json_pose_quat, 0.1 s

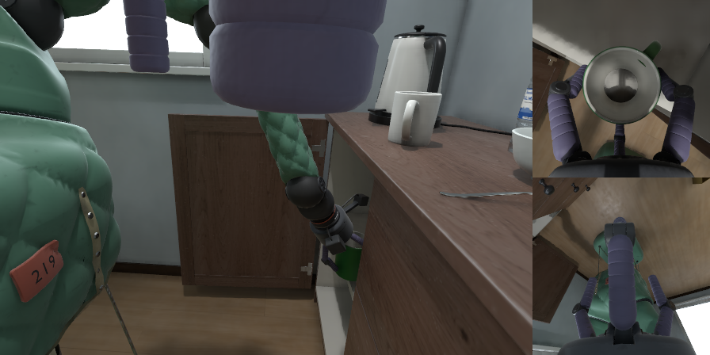R 395 -252 927, 0 0 -100, 0 -100 0, 102. L 633 304 512, 54 28 -79, 74 -60 30, 92. Camera 444 -308 931, -4 94 -35, 100 5 3
{"right": {"position": [0.395, -0.252, 0.927], "rotation": [0.000, 1.000, 0.000, -0.001], "gripper": 0.102}, "left": {"position": [0.633, 0.304, 0.512], "rotation": [0.007, 0.834, 0.447, 0.322], "gripper": 0.092}}

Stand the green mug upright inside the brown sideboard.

{"right": {"position": [0.394, -0.252, 0.927]}, "left": {"position": [0.692, 0.308, 0.508], "rotation": [0.014, 0.838, 0.436, 0.326], "gripper": 0.082}}
